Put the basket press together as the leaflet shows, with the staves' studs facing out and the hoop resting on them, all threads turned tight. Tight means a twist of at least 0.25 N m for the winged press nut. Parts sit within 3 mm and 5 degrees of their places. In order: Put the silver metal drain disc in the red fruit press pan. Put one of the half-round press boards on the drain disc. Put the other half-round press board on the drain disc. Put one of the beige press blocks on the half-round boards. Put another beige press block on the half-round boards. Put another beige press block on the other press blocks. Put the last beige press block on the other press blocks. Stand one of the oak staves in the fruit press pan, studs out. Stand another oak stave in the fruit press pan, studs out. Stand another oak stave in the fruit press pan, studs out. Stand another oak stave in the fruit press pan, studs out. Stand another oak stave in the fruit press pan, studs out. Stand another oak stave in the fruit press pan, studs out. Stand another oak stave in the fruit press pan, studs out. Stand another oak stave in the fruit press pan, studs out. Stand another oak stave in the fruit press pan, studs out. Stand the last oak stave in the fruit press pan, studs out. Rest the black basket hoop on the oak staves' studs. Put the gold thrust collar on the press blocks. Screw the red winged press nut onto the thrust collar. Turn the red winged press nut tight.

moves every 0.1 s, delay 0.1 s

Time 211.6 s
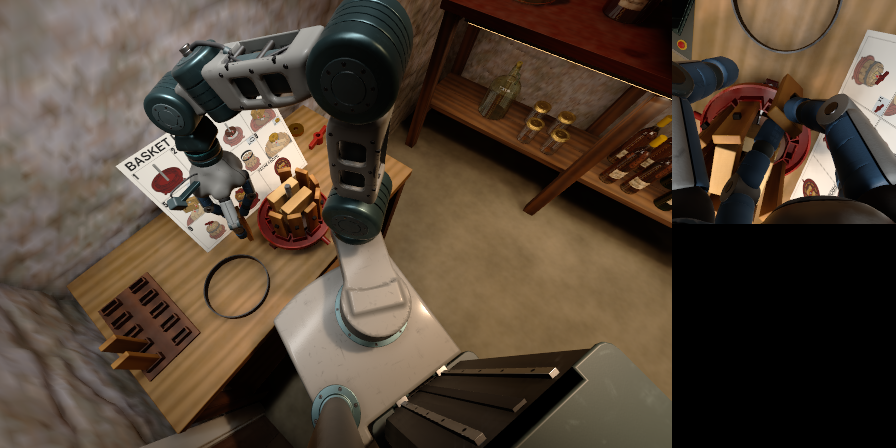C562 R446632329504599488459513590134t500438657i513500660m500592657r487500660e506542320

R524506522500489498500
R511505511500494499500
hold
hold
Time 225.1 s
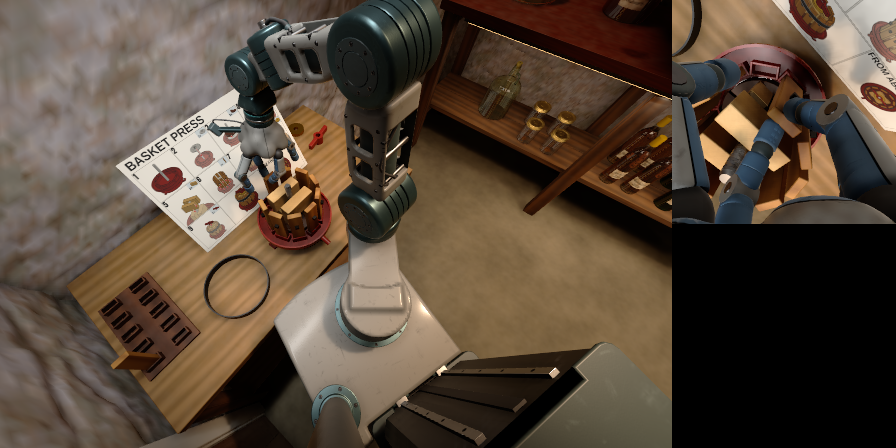C562 R456639358491599489562514577136t500440657i513500660m500595657r487500660e513542326

hold
Ri505500500r495500500
Ri507500500r493500500
Ri507500500r493500500
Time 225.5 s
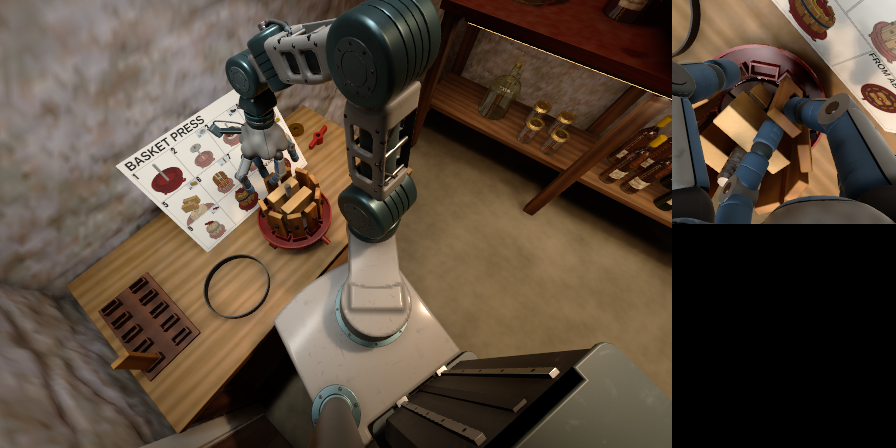C562 R456639358491599489562514577136t500440657i516500660m500595657r484500660e512542326

Ri505500500r495500500
Ri502500499r499500499
hold
Ri500500498r501500498
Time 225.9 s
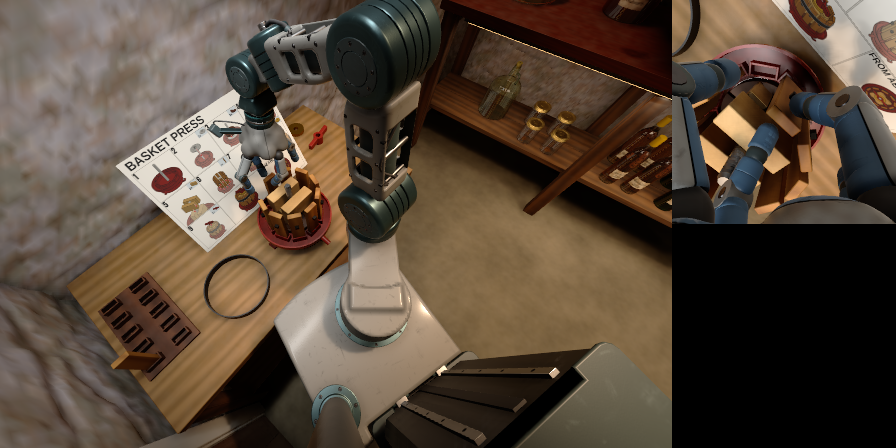C562 R456639359491599489562514577136t500440657i520500659m500595657r480500659e513542326

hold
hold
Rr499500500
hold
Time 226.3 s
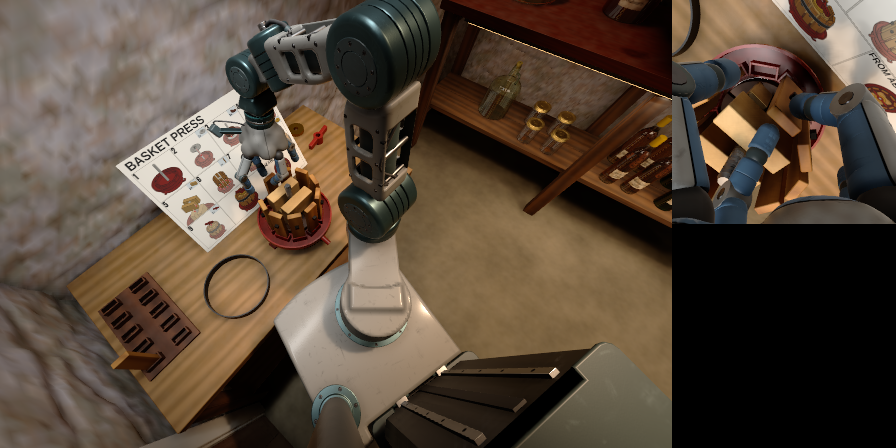C562 R456639359491599489562514577136t500440657i520500658m500595657r481500658e513542326

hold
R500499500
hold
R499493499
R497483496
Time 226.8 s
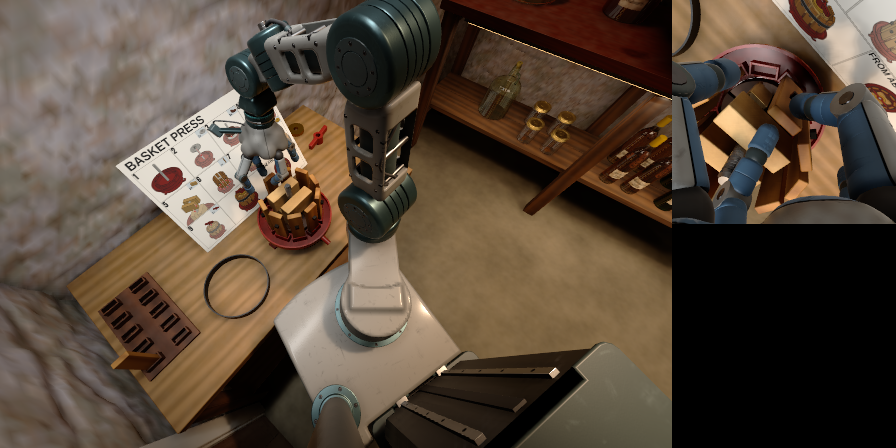C562 R456639359491599489562514577136t500440657i520500657m500595657r480500658e513542326

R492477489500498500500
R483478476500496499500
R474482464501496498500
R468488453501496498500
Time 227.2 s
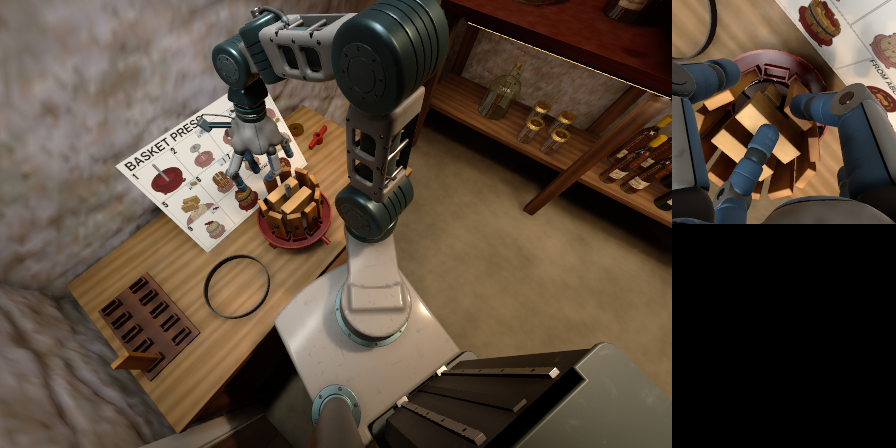C562 R451630351492599489560513579136t500440657i520500657m500595657r480500658e513542321

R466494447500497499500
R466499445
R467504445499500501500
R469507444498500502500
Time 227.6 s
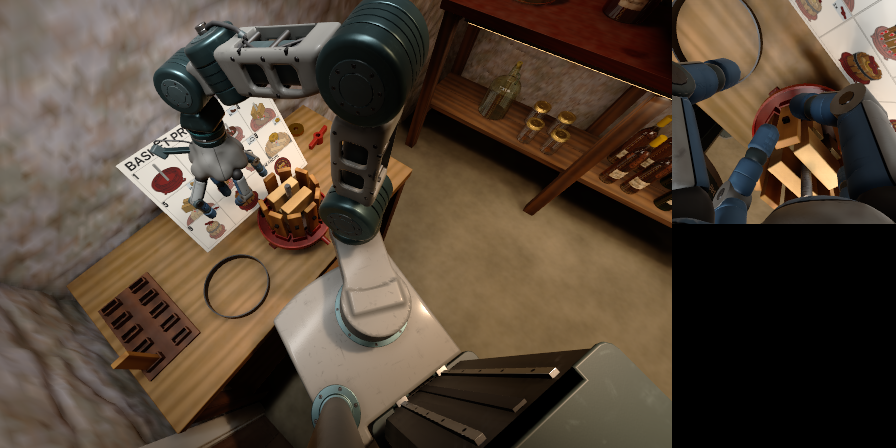C562 R438628329494599490558512581136t500440657i520500657m500595657r480500658e507542317

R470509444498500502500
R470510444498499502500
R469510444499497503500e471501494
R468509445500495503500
